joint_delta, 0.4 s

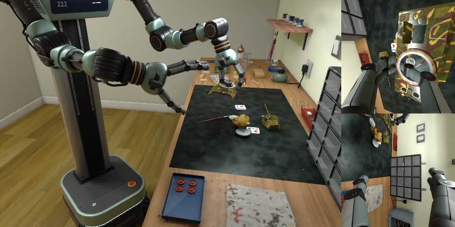R joints 36 -11 60 54 -64 -65, 691 54 265, 41 84 -37, 26 28 92, 126, tips 0 -75 145, 12 74 147, -12 74 147. L joints 22 17 86 11 -84 23, 619 370 173, 41 10 -91, -82 -40 -41, 0, tips 0 8 144, 12 -9 146, -12 -9 146. Torso joints 800. Camera 1142 -403 510, -69 57 -45, 65 76 -2

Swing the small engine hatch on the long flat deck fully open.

R500500499500500500500t500501500i500500500m500500500 L435642460649609471500t500488494i500510496m500511495
